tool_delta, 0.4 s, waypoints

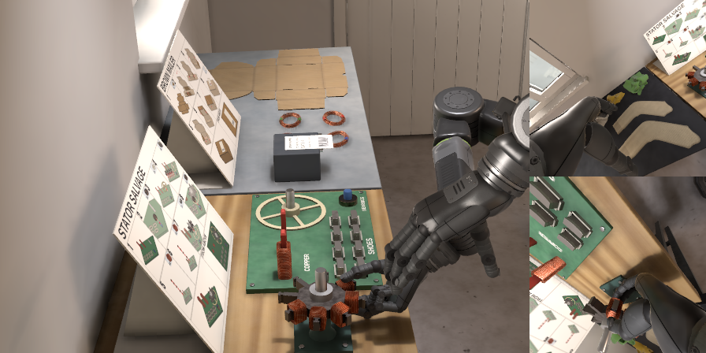R 99 858 1239, -99 0 -12, 0 100 0, 30, tips 15 25 124, 23 70 125, 6 69 124, -10 40 59, -21 39 53. L 183 579 864, 1 100 0, 100 -1 2, 96, tips 15 12 123, 21 -106 124, 4 -106 125, -13 -107 122, -28 -104 102. Base. Camera 939, -2 45 89, 100 5 0

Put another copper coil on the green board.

R520501515500452500485t501518496i499493499m500493498r500501498l500501499 L501500500 B500500500
